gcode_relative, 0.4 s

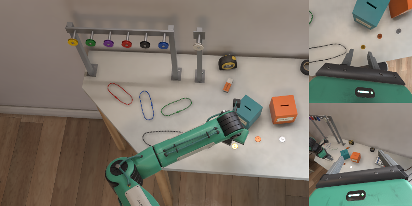R 571 -243 361, 78 49 -40, 55 -83 6, 110. L 590 139 104, 18 -8 -98, -36 -93 1, 45. Camera 6 217 1672, 40 12 -91, 10 -99 -9

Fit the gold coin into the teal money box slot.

T1 G91 G1 X0.0 Y-0.4 Z-0.1
T2 G91 G1 X3.9 Y-19.7 Z-59.2 A3.7 B8.5 C-4.0 S44.9
